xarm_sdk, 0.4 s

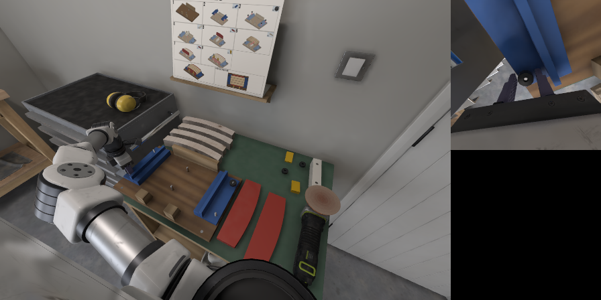R 538 607 46, 0 0 -100, -37 -93 0, 38. Base. Head 22 45. Camera 245 30 662, 66 27 -71, 37 -93 0
arm.set_servo_cartesian([538.2, 606.8, 46.0, -179.8, -0.2, -21.4])
arm.set_gripper_position(297)
base.move(0.0, 0.0, 0.0)
head.move(22.0, 44.9)

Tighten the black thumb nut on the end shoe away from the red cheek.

arm.set_servo_cartesian([538.0, 606.6, 45.9, -179.8, -0.2, -21.5])
arm.set_gripper_position(142)
base.move(-0.1, 0.1, 0.0)
head.move(21.9, 44.9)
